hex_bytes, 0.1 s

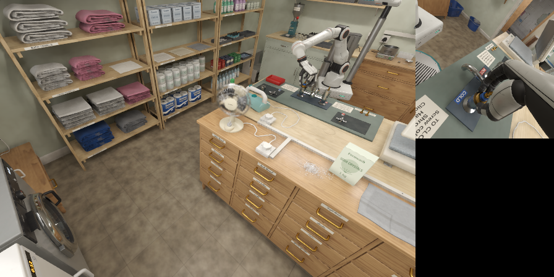R 809 679 1453, 0 100 1, 84 1 -55, 28, tips 20 41 177, 34 90 178, 9 93 178, -13 61 80, -33 59 72. Base. Camera 1662, 2 66 75, 100 -2 0

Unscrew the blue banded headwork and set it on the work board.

8008008007FF7F78E9C4F8067E27F880A8188018008147FE800800800800800800800800800
